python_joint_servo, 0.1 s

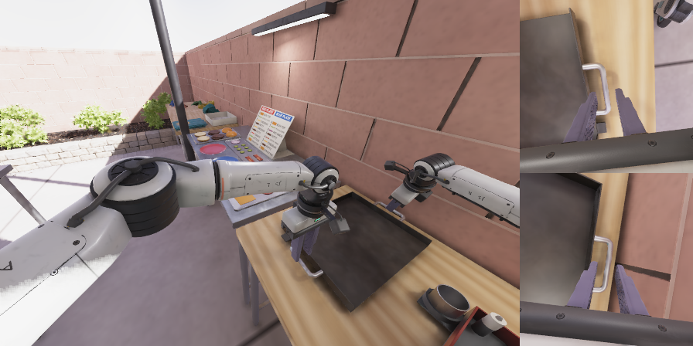R joints 75 55 -76 63 -117 66 -19, 643 -531 928, 41 -25 -88, 41 -81 42, 32. L joints 95 -14 -102 60 -79 82 -81, 453 -130 934, 0 0 -100, -45 89 0, 33. Torso joints 387. Base. Camera 160 -3 1379, 85 -3 -52, -3 -100 0
right.servo_j([1.317, 0.965, -1.325, 1.104, -2.044, 1.153, -0.327])
right.gripper.move(0.032)
left.servo_j([1.658, -0.244, -1.774, 1.044, -1.384, 1.423, -1.409])
left.gripper.move(0.033)
torso.move(0.387)
base.move(0.000, 0.000, 0.000)

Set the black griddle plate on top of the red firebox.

right.servo_j([1.316, 0.960, -1.326, 1.097, -2.044, 1.150, -0.330])
left.servo_j([1.656, -0.244, -1.775, 1.041, -1.386, 1.421, -1.413])
